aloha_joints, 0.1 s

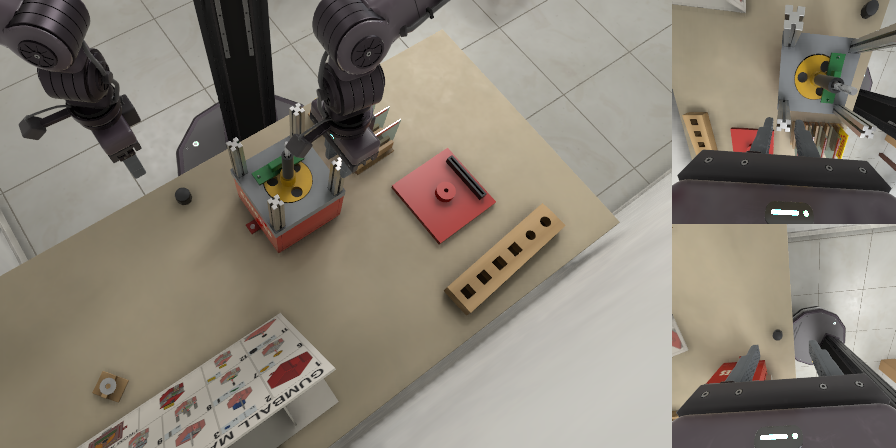R joints 118 54 -122 132 -72 5 50, 357 -205 1002, 0 0 -100, -91 -42 -1, 70. L joints 116 35 -117 113 -71 15 100, 437 137 1028, 0 0 -100, -91 -42 0, 30. Torso joints 789. Base. Camera 816 9 1783, -34 13 -93, 18 98 7
[2.029, 0.617, -2.048, 1.976, -1.237, 0.256, 1.751, 0.28, 2.054, 0.943, -2.131, 2.304, -1.263, 0.094, 0.865, 0.64, 0.789, 0.000, 0.000, 0.000]

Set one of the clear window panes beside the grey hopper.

[2.136, 0.610, -2.054, 1.986, -1.253, 0.356, 1.760, 0.28, 2.055, 0.943, -2.131, 2.305, -1.263, 0.095, 0.865, 0.64, 0.789, 0.000, 0.000, 0.000]
